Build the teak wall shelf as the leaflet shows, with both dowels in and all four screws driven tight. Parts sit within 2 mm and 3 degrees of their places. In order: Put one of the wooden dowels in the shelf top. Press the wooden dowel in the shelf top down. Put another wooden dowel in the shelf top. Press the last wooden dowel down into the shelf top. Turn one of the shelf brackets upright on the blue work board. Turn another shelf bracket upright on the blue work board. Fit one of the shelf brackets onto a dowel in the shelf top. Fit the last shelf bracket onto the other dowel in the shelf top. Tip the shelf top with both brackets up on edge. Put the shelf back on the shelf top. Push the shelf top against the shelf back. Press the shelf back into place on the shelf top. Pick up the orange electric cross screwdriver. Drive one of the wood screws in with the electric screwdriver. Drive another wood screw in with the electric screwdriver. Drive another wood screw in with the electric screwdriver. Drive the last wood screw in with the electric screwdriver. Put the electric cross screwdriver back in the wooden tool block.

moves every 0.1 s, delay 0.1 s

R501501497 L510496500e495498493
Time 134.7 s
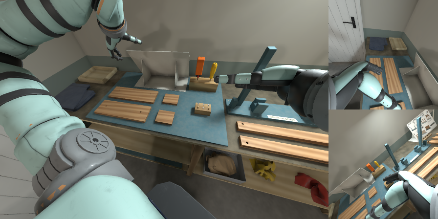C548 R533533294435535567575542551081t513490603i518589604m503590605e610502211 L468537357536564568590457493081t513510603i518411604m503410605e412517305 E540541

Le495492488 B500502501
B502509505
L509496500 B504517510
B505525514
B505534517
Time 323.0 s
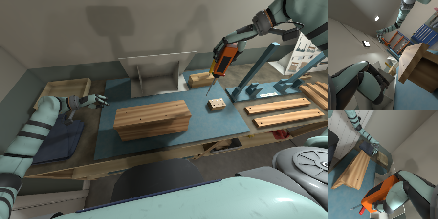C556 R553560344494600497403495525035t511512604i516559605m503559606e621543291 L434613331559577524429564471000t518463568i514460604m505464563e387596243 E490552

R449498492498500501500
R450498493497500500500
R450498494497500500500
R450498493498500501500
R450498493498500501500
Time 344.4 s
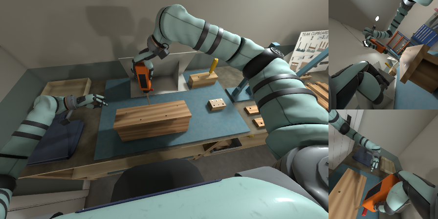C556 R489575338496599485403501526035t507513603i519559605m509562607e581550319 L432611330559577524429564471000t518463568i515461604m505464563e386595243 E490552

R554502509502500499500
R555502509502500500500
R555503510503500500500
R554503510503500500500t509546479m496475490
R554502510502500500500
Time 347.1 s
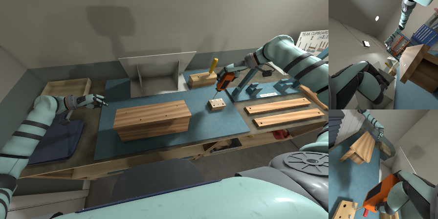C556 R580596357495600501404495528034t504514603i518559605m508562607e626556283 L432611330559577524429564471000t518463568i515461604m505464563e385595243 E490552

hold
R499494498 L508501509495500504500
R499490498 L516503519489499509500
R500489499 L519504523487498510500
R500490499 L520503522487498510500
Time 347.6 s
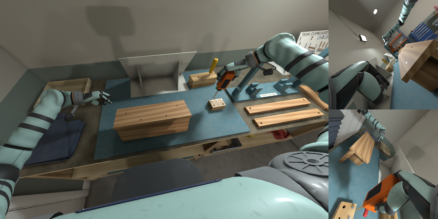C556 R580594357495600501404495528034t504514603i518559605m508562607e626555283 L437613335553584515424554464000t518463568i515461604m505464563e386592249 E490552

R500493498 L526502517489498510500
R500495497499499501500 L533502512491498509500
R499497497498499501500 L541502509491499507500
R499498497498499501500 L546501507491499507500
R499498497498499501500 L548501507491498507500
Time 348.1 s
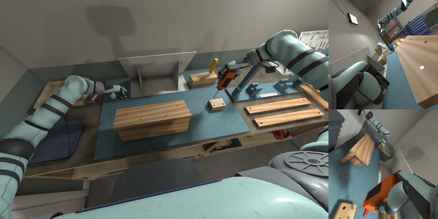C556 R580593356494600499404495527034t504514603i518559605m508562607e626554283 L455616343538592498418533453000t518463568i515461604m505464563e391586266 E490552

R499497497498499501500 L549501507492498507500
R499497497498500501500 L549501507492499507500
R499497497498500501500 L548502506492499507500
L547504503494499505500
L544505499496499503500
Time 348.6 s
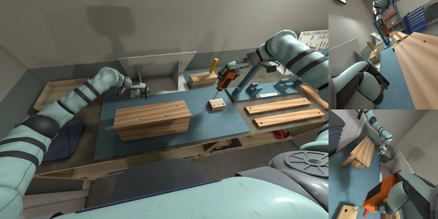C556 R580593355492600495404494526034t504514603i518559605m508562607e625554283 L482618347526595483416513447000t518463568i515461604m505464563e406581282 E490552

L534505496
L523505494500500501500
L513502494
L506499494
L502498492
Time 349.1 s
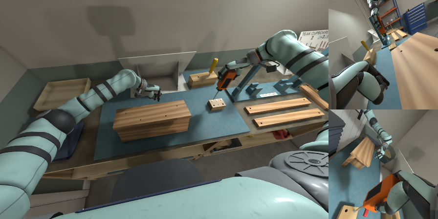C556 R580593355492600495404494526034t504514603i518559605m508562607e625554283 L496621345523595480416509447000t518463568i515461604m505464563e417581288 E490552

L501498491
L501497491e496498499
L500496491e496497499
L500497492e497499499
L500497494
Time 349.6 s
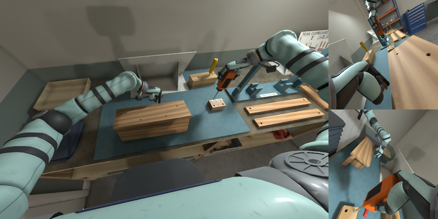C556 R580593355492600495404494526034t504514603i518559605m508562607e625554284 L497620341523595481416510446000t518463568i515461604m505464563e415581287 E490552

L500497495
R499497499
L499498496
hold
Li500499500
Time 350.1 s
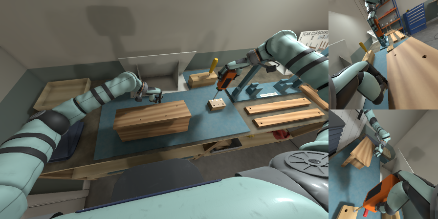C556 R580593355492600495404494526034t504514603i518559605m508562607e625554283 L497620340523595480416509446000t518463568i515460604m505464563e414580287 E490552

L500498498
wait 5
R499497497
hold
hold
hold
R499499499 L499498497
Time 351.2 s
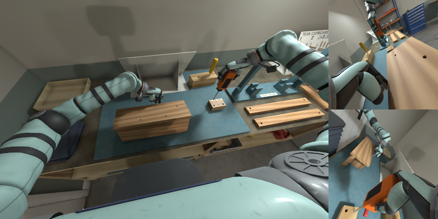C556 R580593355492600495404494526034t504514603i518559605m508562607e625554283 L498620340523595480416509447000t518463568i515461604m505464563e414580287 E490552

R499500499
R499500498 Li500498501
R499500497
R499500498 L500498497i499496501
R499501498 Li499498500
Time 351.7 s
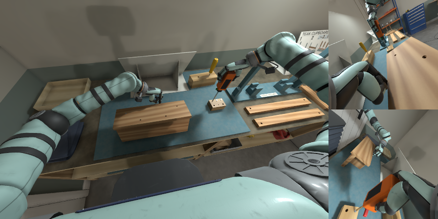C556 R580594355492600495404494526034t504514603i518559605m508562607e625555283 L498620339523595480416509446000t518463568i514459605m505464563e413580287 E490552

R499502498
R499502499 Li499498500
Li500498500
hold
hold
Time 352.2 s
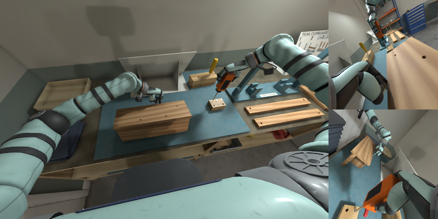C556 R580595355492600495404494526034t504514603i518559605m508562607e625556284 L498620339523595480416510446000t518463568i514459605m505464563e414580287 E490552

hold
L499498498
hold
hold
Li499498500
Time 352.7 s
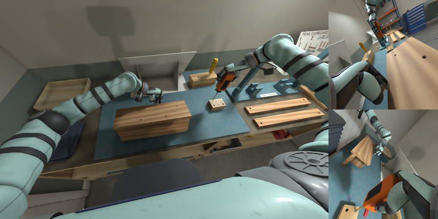C556 R580595355492600495404494526034t504514603i518559605m508562607e625556284 L498620339523595480416509446000t518463568i514459605m505464563e414580287 E490552

Li499498500
Li500498500
Li500498500
Li500498500
Li499498500
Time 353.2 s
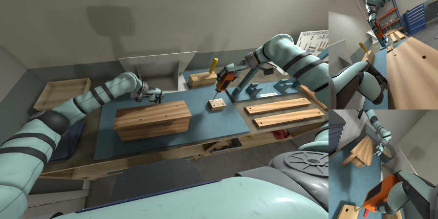C556 R580595355492600495404494526034t504514603i518559605m508562607e625556284 L498620339523595480416509446000t518463568i514459605m505464563e414580287 E490552

Li499497500
Li499497500
Li499497500
Li499497500
Li499496500
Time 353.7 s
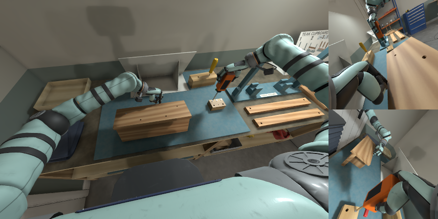C556 R580595355492600495404494526034t504514603i518559605m508562607e625556284 L498620339523595480416509447000t518463568i514459605m505464563e414580287 E490552

Li499496500
Li499496500
Li499496500
Li499496500
Li499496500
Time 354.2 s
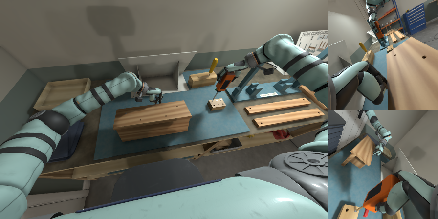C556 R580595355492600495404494526034t504514603i518559605m508562607e625556284 L498620339523595480416510447000t518463568i514458605m505464563e414580287 E490552

Li499496500
Li499496500
Li499496500
Li499496500
Rt511546480i499470486m497475489 Li499496500
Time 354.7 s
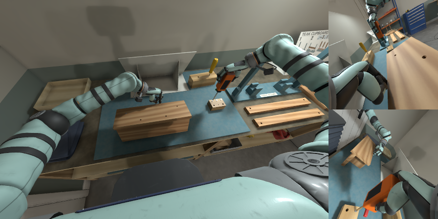C556 R580595355492600495404494526034t504514603i518559605m508562607e625556284 L498620339523595480416510447000t518463568i514458605m505464563e414580287 E490552

Li499496500
Li499496500
Li499496500
Li499496500
Li499496500
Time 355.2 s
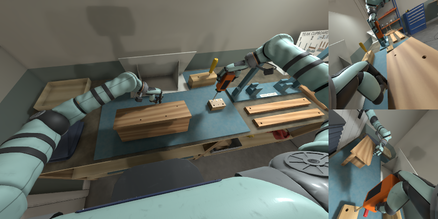C556 R580595355492600496404494526034t504514603i518559605m509561607e625556284 L498620339523595480416510447000t518463568i514458605m505464563e414580287 E490552

Li499496500
Li499496500
Li499496500
Li499496500
Li499496500
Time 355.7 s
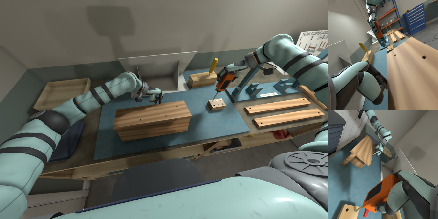C556 R580595355492600496404494526034t504514603i518559605m509561607e625556284 L498620339523595480416510447000t518463568i514458605m505464563e414580287 E490552

Li499496500
Li499496500
Li499496500
Li499496500
Li499496500
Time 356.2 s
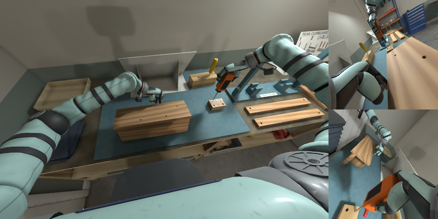C556 R580595355492600496404494526034t504514603i518559605m509561607e625556284 L498620339523595480416510447000t518463568i514457605m505464563e414580287 E490552

Li499496500
Li499496500
Li499496500
Li499496500
Li499496500
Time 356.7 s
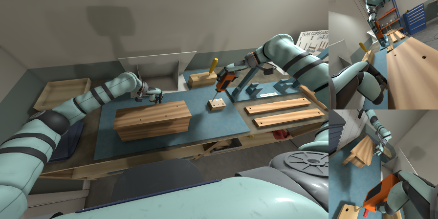C556 R580595355492600496404494526034t504514603i518559605m509561607e625556284 L498620339523595480416510447000t518463568i514457605m505464563e414580287 E490552

Li499496500
Li499497500
Li499497500
Li499497500
R499494498 Li499497500
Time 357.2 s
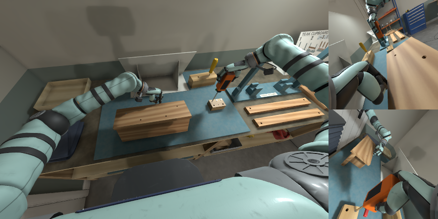C556 R580595355492600496404494526034t504514603i518559605m509561607e625556284 L498620339523595480416510447000t518463568i514457605m505464563e414580287 E490552

R499486498
R499479498
R499476498 Li500498500
R499475498 Li500499500
R499475498 Li500500501
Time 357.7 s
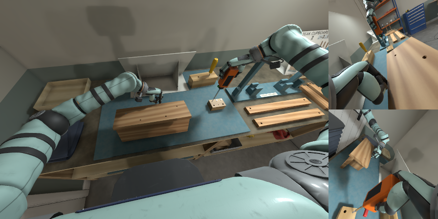C556 R580587355492600495404494526034t504514603i518559605m509561607e625553283 L498620339523595480416509447000t518463568i514458605m505464563e413580287 E490552

R490469497499501500500
R478460495497504499500 Li500501500
R466461492496506498500 Li500499500
R458468491496508498500t512546480
R452478490496509499500 Li499500500
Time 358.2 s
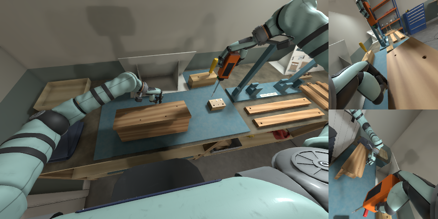C556 R566569352494599490406498535034t504513603i518559605m509561607e622544288 L498620339523595480416509447000t518463568i514458605m505464563e413580287 E490552

R449488490495509499500 Li499498501
R448493490495510499500 Li501504499
R448495490495510499500
R447495489495510499500 Li500502499
R447495489495510498500 Li500502499
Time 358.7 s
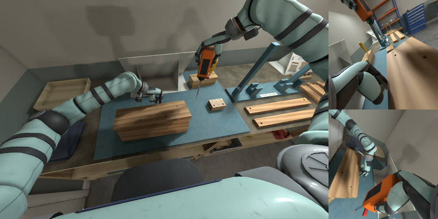C556 R538566347495598481414505551034t505513603i518559605m509561607e613542299 L498620339523595480416509447000t518463568i515459605m505464563e414580287 E490552

R452496490496509498500 Li500502499
R459496491497508499500 Li500499501
R469496493497506500500
R479497495498504500500
R488497497499502500500 Li500501500
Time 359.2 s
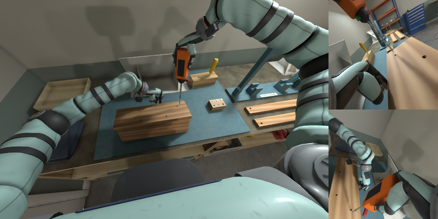C556 R519565344495597476422512562034t505513603i518559605m509561607e603540308 L498620339523595480416510447000t518463568i514458605m505464563e414580287 E490552

hold
R499498498 Li500503499
Li500503499
Li500503499
Rt509546479
